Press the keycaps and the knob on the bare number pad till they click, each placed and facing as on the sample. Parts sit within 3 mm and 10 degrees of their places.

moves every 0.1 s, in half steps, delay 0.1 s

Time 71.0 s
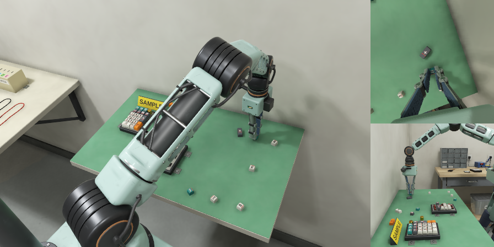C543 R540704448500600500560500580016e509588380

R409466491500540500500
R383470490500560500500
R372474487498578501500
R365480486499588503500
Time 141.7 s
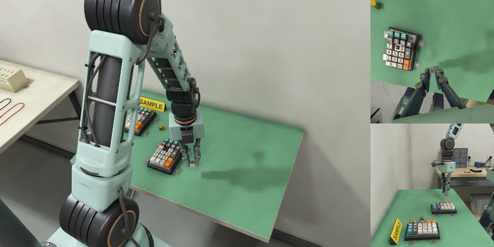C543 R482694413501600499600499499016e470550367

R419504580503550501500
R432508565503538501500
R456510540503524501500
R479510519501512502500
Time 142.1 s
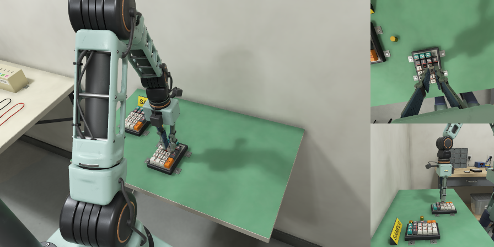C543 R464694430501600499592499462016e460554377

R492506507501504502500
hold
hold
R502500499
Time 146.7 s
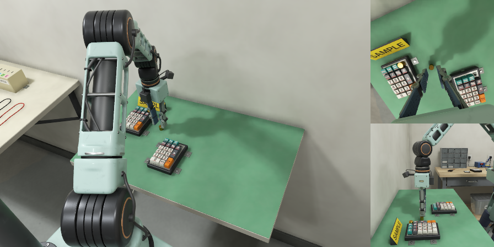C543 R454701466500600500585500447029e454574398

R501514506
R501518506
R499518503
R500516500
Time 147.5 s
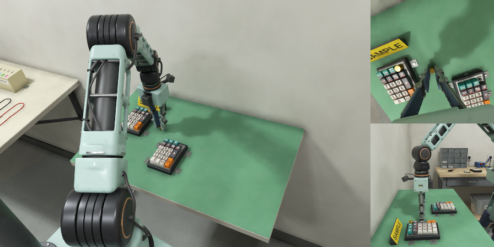C543 R454705467500600500585500448017e454578400

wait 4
R502498499
R504482495
R510464485
R524452463
R543448438
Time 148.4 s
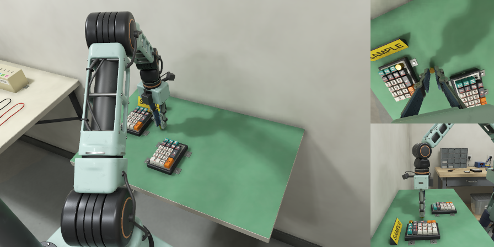C543 R455702465500600500585500448017e455575398

R560458416500502500500
R566470403
R561490411
R552504426
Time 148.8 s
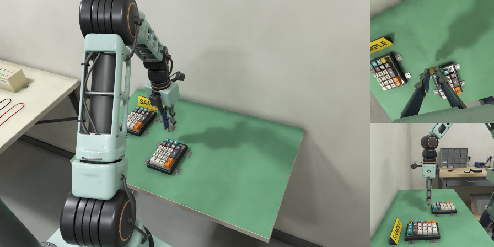C543 R467693449500600501585501447017e460561386

R533516453
R515518478
R505512493
R501504497499500498500
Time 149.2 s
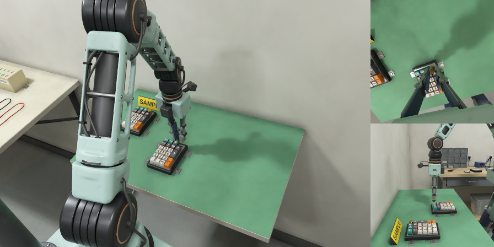C543 R474695438499600501585501447017e464558381

R500500500499500498500
hold
R500502500
R500510500
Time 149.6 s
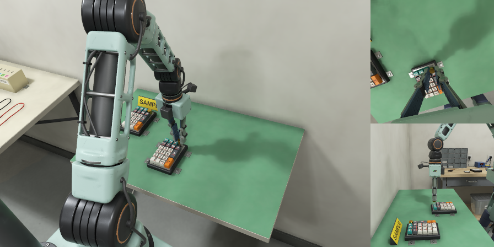C543 R474695437500600500585500447017e464558381

R498518501
R498518501
R500514500
R500508500
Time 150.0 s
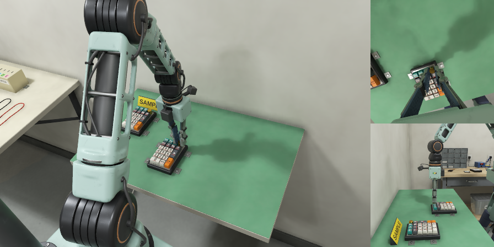C543 R474698438500600500585500447017e464560383

R500504500500500500504
hold
hold
hold
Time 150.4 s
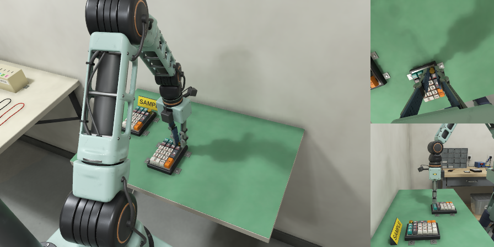C543 R474699437500600500585500447021e464560384

hold
R500494500
R500486500500500500480
R500488500
hold
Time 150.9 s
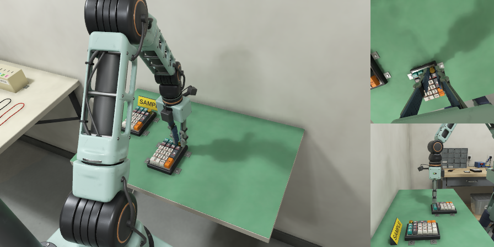C543 R474697437500600500585500447016e464559383

hold
R500502500
R500510500
R500520500
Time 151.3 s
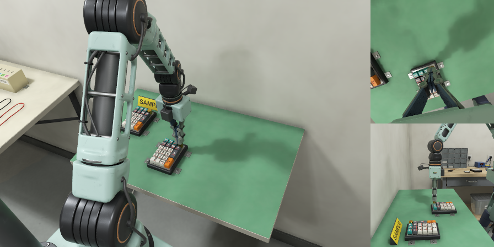C543 R474697438500600500585500447000e464559383

R501528502
R503532501
R503534501
hold
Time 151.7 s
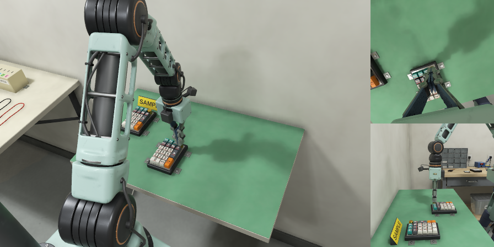C543 R474699438500600501585500447000e464560384

hold
R501496497500500500540
R498456489500500500540
R492422463500500500540
R485412430500500500540
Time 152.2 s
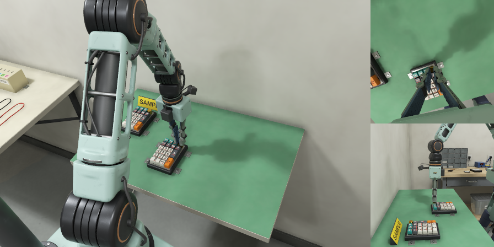C543 R474693436500600500585500447024e463554377

R482422409500500500540
R481434404498500501536
R485446427
R492460458
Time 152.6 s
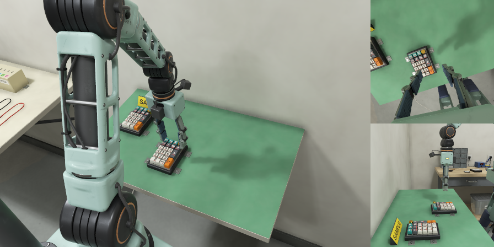C543 R471679420500600501585500448071e459544360

R497480483
hold
R500500500
hold
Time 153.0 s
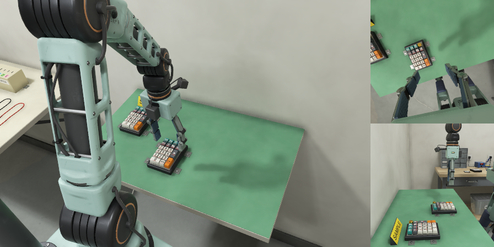C543 R470673414500600500585500447081e457541353

hold
hold
hold
hold
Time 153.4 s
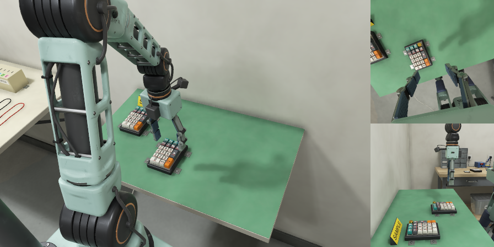C543 R470673414500600500585500447081e457541353

hold
hold
hold
hold
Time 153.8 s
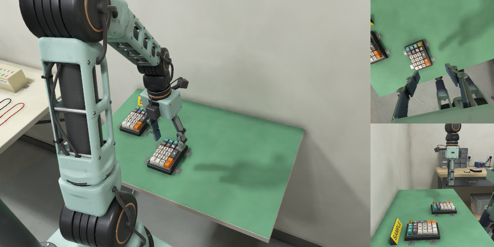C543 R470673414500600500585500447081e457541353

done
